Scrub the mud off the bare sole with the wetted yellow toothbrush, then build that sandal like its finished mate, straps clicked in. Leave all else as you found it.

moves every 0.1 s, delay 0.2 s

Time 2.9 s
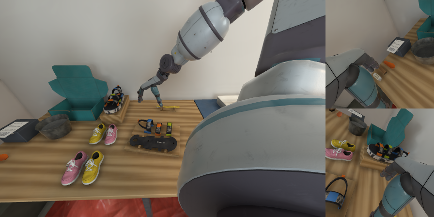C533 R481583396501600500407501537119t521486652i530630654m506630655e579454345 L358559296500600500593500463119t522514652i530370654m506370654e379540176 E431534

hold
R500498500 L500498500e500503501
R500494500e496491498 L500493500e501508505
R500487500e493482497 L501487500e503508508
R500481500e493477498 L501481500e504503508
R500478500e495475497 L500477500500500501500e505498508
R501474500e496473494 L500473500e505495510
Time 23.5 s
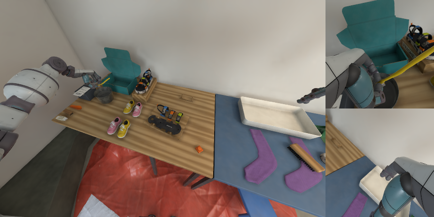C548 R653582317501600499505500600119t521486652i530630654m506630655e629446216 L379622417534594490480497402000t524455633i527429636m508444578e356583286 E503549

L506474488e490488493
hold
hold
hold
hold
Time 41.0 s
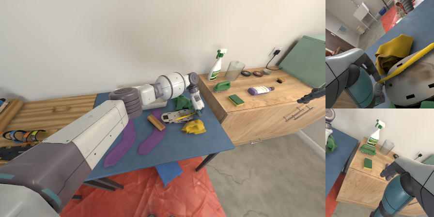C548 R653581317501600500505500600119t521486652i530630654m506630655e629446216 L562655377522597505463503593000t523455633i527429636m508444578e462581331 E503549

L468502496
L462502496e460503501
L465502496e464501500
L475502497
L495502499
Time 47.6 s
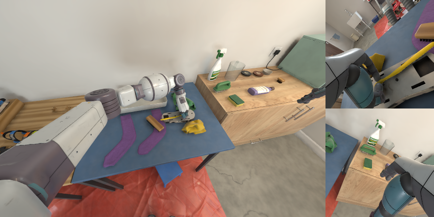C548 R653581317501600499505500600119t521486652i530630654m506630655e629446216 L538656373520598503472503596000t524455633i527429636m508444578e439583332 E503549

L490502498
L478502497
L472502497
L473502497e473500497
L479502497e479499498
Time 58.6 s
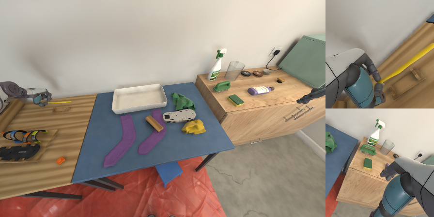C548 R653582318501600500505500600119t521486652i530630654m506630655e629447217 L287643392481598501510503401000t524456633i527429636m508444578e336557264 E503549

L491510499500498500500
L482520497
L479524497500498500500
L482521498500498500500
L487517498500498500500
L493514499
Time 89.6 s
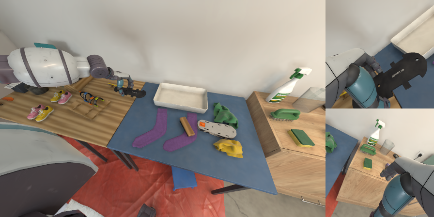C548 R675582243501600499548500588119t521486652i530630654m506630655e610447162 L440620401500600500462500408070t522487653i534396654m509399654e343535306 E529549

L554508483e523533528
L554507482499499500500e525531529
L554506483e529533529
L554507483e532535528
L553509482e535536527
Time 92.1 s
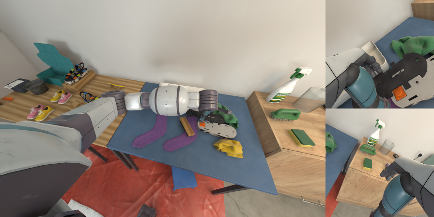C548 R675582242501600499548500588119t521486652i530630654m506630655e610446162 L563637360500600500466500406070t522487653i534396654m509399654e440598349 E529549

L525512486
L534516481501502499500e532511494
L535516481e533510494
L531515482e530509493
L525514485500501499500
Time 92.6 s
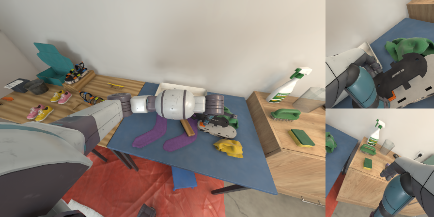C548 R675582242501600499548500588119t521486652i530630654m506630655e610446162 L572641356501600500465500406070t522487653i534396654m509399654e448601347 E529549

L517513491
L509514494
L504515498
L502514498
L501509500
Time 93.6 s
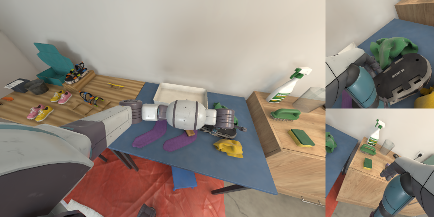C548 R675582242501600499548500588119t521486652i530630654m506630655e610446162 L584652349502600501463502407070t522488653i534396655m509399654e459608342 E529549

L502501499
hold
hold
hold
Lt500489500
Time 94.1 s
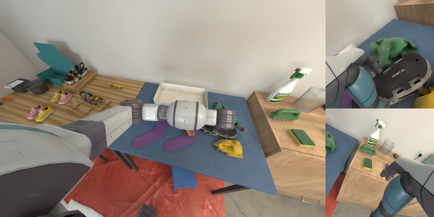C548 R675582242501600499548500588119t521486652i530630654m506630655e610446162 L585652349502600501463502407070t522488653i534396655m509399654e460608342 E529549

Lt500495500i500503500m500502500
L500500500t500500499i500499500m499500500
Lt501500500m500499500
Lt500499500i500499500m500499500
L499500500t500500501i500499500m500499500
Lt500501500i500498500m500498500
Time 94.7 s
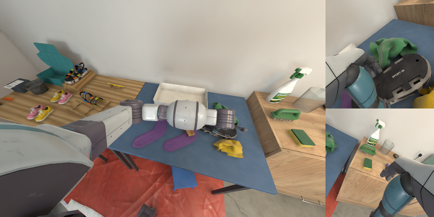C548 R675582242501600499548500588119t521486652i530630654m506630655e609446162 L585652348502600501463502407074t522490653i534394655m509398654e460608342 E529549

Lt500504500i500494500m500493500
Lt500505500m500491501
L500497500t500503500i500497500m500494501
L500488500i500501500m500499500e502493505
L498481499t500499500e501490506
L490482494
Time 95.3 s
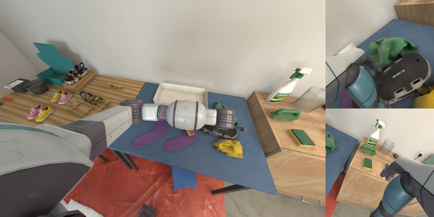C548 R675582242501600499548500588119t521486652i530630654m506630655e609446162 L585652348502600501463501407086t522495653i534388655m509389655e459607342 E529549

L482489488500500501500
L475497484
L475500485499500501500
L480503488e485501500
L488506493499500501500
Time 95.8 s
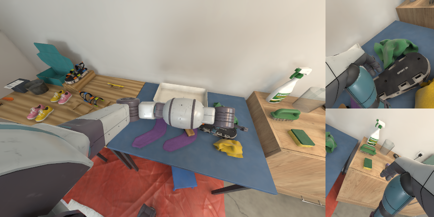C548 R675582243500600499548500588119t521486652i530630654m506630655e610447162 L578645344501600501463501407084t522494653i534390655m509390654e455606344 E529549

L495509497
L499510499
L501506501
L502502502
L502500502
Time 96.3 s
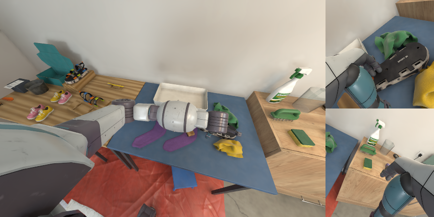C548 R675582243501600499548500588119t521486652i530630654m506630655e610447162 L572649341500600500463500407084t522494653i534390655m509390654e449607343 E529549

L502500502
L502501502
L502501502
L501502501
L501502501
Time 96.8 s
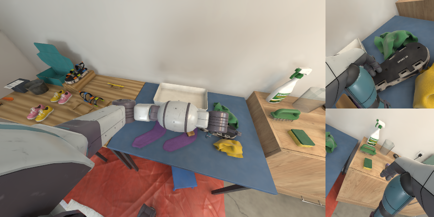C548 R675582243501600499548500588119t521486652i530630654m506630655e610447162 L573649342500600500463500407084t522494653i534390655m509390654e450608343 E529549

L500502500
L500502500
hold
hold
L497486502t500501500m500499500
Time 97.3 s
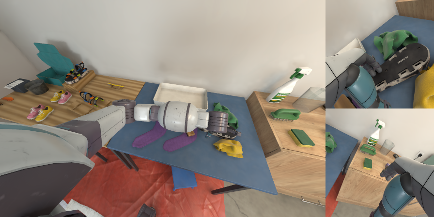C548 R675582243501600499548500588119t521486652i530630654m506630655e610447162 L573650342500600500463500407084t522494653i534390655m509390654e450608343 E529549

L492472505t500504500i500496500m500496500e495488509
L479470513t500506500i500494500m500494500e481483512
L465479520e464484510
L456482525e453483508
L453482526e450481506
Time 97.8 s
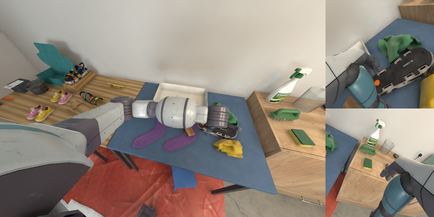C548 R675582242500600499548500588119t521486652i530630654m506630655e609447162 L569642344500600500463500407091t521498653i534386655m509386654e446604346 E529549

L453482526e449480503
L453483526500501501500e448479501
L453483525e448478498
L451485524e447477495
L450485523e447475492
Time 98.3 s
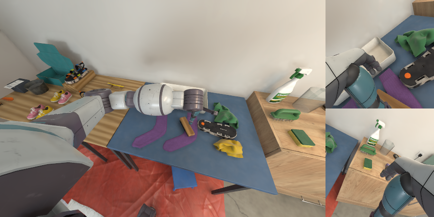C548 R675582243501600499548500588119t521486652i530630654m506630655e610447161 L545632358500600500462500407096t521500653i534384655m509384654e420594348 E529549

L449486522e446474489
L449487520e447473486
L449488519e448471483
L448489517
L447489516
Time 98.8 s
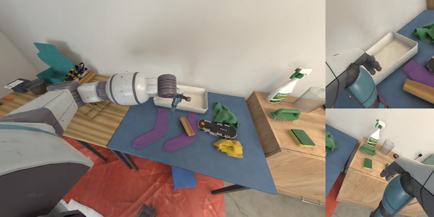C548 R675582242500600499548500588119t521486652i530630654m506630655e610447161 L518624370500600500462500408096t521500653i534384655m509384654e392580343 E529549

L446490515499501499500
L446490516
L446491516
L447490516
L447490515
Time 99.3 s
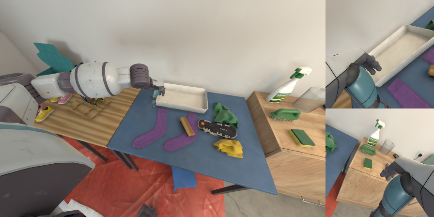C548 R675582242500600499548500588119t521486652i530630654m506630655e610447161 L489619379500600500461500408096t521500653i534384655m509384654e365563329 E529549

L446490515
L446491515500500500500
L446491516
L446490516
L446490516e483469469
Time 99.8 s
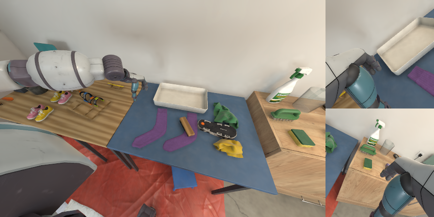C548 R675582242500600499548500588119t521486652i530630654m506630655e610447161 L460613387500600500461500408096t521500653i534384655m509384654e347542312 E529549

L447491515500500500500
L447491515
L445495514
L445496514
L445499513
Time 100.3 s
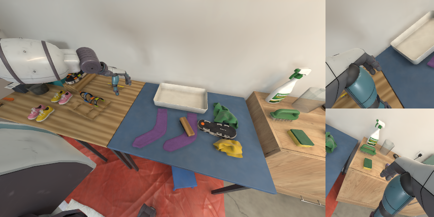C548 R675583243500600499548500588119t521486652i530630654m506630655e610447162 L432609396500600500460500408096t521500653i534384655m509384654e339526297 E529549

L445503512500501500500
L445507512
L445510511e497496488
L446513509
L446517507
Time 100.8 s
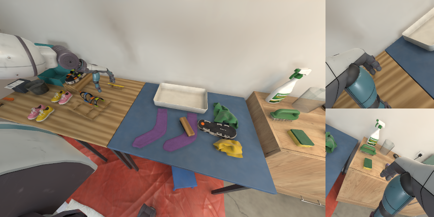C548 R675583243500600499548500588119t521486652i530630654m506630655e610447162 L402610403501600500459500409096t521500653i534384655m509384654e336516287 E529549

L447519507501500501500
L449524505
L451527504
L453528503
L459525503
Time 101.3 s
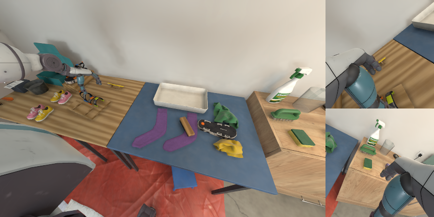C548 R675582242501600499548500588119t521486652i530630654m506630655e610447162 L374618406500600500459500409096t521500653i534384655m509384654e335518284 E529549

L467521502
L482513500
L494504499
L500499500
hold
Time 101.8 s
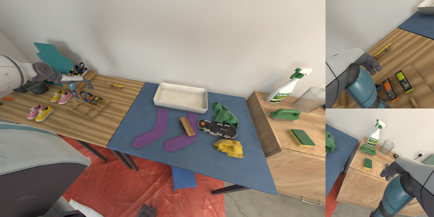C548 R675581242501600499548500588119t521486652i530630654m506630655e610446161 L355630407501600500459500409096t521500653i534384655m509384654e334524285 E529549

L501503501500501500500
L503516508
L506531515500501500500
L506537515
L504535511
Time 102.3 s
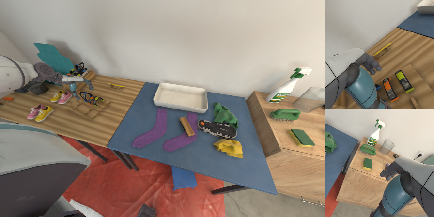C548 R675582243501600499548500588119t521486652i530630654m506630655e609447162 L355633409500600500458500409096t521500653i534384655m509384654e335526287 E529549

L501532505
L500529501
L500517499
L500506499
hold
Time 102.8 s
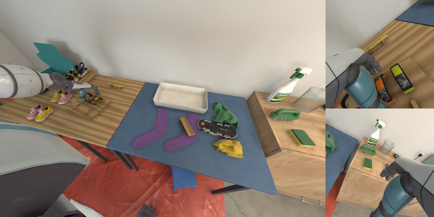C548 R675582242501600499548500588119t521486652i530630654m506630655e609446162 L357651413500600500457500409096t521500653i534384655m509384654e338535297 E529549

hold
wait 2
Lt500496500i500503500m500504500
Lt500493500i500507500m500507500
Lt500490500i500510500m500510500
Lt500489500i500511500m500511500
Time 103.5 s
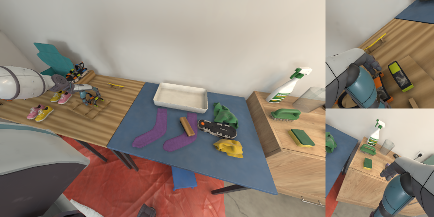C548 R675582242501600499548500588119t521486652i530630654m506630655e609446162 L357652413500600500458500409094t522500653i534385655m509385654e339535297 E529549

Lt500490500i500505500m500505500
L500500500t500497500i500501500m500501500
Lt500496500i500501500m500501500
Lt500494500i500504500m500504500
L500492500
L500477500
L501466500t500494500
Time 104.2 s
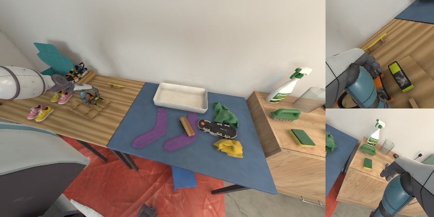C548 R675582242501600499548500588119t521486652i530630654m506630655e609446162 L357652413500600500458500409076t522490653i534393655m509394654e339535297 E529549

L504463501i499504500
L510464503
L516466506
L527469509
L538473513
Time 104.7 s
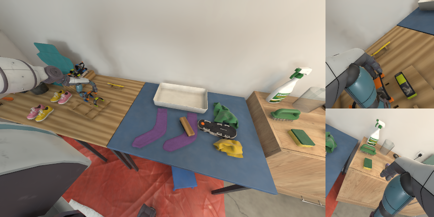C548 R675582242501600499548500588119t521486652i530630654m506630655e609446162 L359636414500600500458500409075t521490653i534395655m509395655e337529292 E529549

L547476515e503506508
L550478515e505508513
L552479514500499499500e506506514
L552483508e506507514
L554485503e505509512
